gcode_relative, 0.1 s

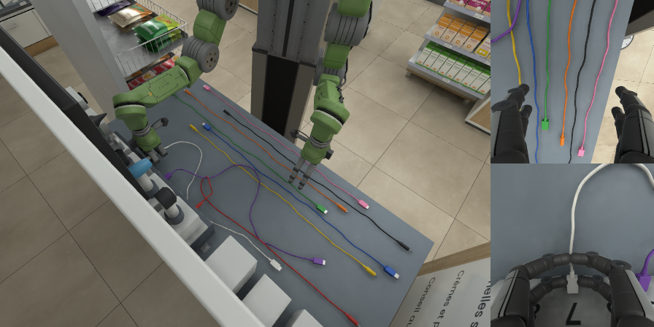R 495 -280 27, -1 0 -100, 35 94 -1, 0, tips 18 -8 131, 18 4 130, -18 14 130, -18 -14 130. L 351 238 68, 0 0 -100, -96 26 0, 126, tips 18 74 147, 18 -74 147, -18 -74 147, -18 74 147. Base. Camera 842 216 821, -48 -20 -85, -39 92 1

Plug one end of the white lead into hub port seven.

T1 G91 G1 X0.5 Y-0.1 Z-0.5
T1 M100 (thumb) 0.6 -8.0 6.4
T1 M100 (index) 0.0 11.5 10.6
T1 M100 (middle) 0.0 8.0 8.0
T1 M100 (ring) 0.0 -8.0 8.0
